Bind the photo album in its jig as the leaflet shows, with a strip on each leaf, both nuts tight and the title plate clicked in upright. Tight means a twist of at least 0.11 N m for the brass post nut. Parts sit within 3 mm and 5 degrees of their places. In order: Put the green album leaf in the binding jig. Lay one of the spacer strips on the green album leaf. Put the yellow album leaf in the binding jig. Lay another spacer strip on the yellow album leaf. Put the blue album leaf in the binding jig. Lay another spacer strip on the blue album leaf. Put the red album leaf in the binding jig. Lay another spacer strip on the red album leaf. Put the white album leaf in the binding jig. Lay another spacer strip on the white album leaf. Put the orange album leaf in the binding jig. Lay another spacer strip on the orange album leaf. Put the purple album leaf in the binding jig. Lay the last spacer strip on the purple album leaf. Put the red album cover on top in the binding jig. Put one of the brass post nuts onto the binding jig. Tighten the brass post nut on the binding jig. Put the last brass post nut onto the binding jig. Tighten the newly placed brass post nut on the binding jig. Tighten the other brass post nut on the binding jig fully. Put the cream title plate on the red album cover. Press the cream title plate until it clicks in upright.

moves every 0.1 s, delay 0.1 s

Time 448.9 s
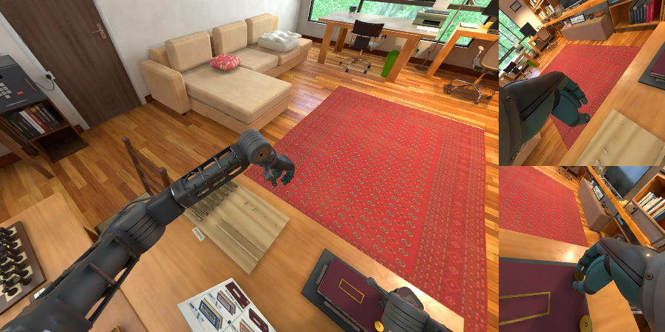C549 R610689272500600500594500534021t515525625i524562626m506561626r490540566e625593197 L527638353498600499409497458021t515471625i524436626m506435625r490459566e431615300

Rt501517496i499494498m499494497
Rt501514496i499493498m499493497r500500497
Ri499492497r500500497
Rt501508498i499494498m500495498
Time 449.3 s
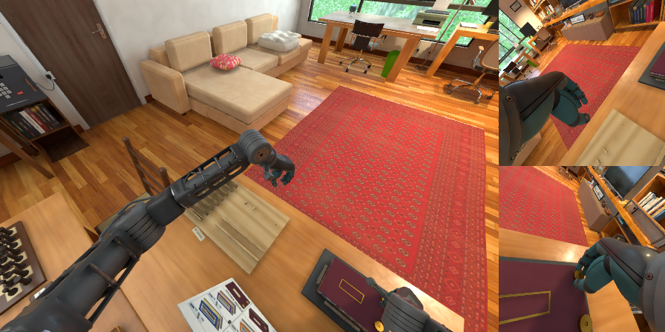C549 R609689272500600500594500535016t515530624i524562625m506561625r490540563e625593197 L527638353498600499409497458021t515471625i524436626m506435625r490459566e431615300

Rr500500497
Rr500500497
hold
R500500500501510500500r500501497
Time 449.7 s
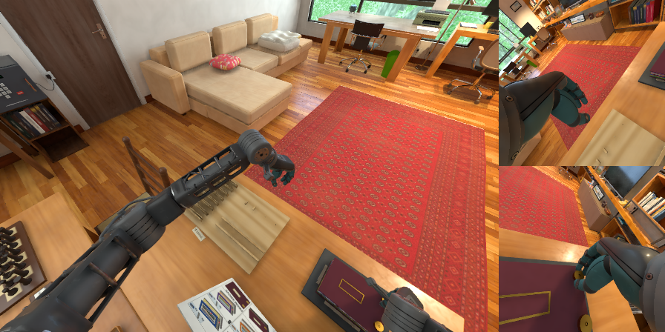C549 R609689272500600500594500534017t515529624i524562625m506561625r490541559e625593197 L527638353498600499409497458021t515471625i524436626m506435625r490459566e431615300

R500500500501530500500e494506523
R500500501500547500500
R500500501500554500500t502511497i499493498m500495498r500501499
R500500500500555500500t503513497m500494498r500502499
